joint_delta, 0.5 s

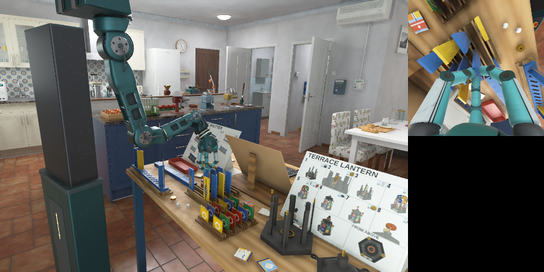R joints 14 8 99 -34 -86 -123, 429 -148 150, 0 0 -100, -26 97 0, 4, tips 0 -8 151, 13 7 152, -7 4 151. Torso joints 837. Base. Camera -419 -825 589, 75 62 -25, 64 -77 2

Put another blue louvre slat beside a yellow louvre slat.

R500513555501444462496t500506497i488493494m508496495 B500500500
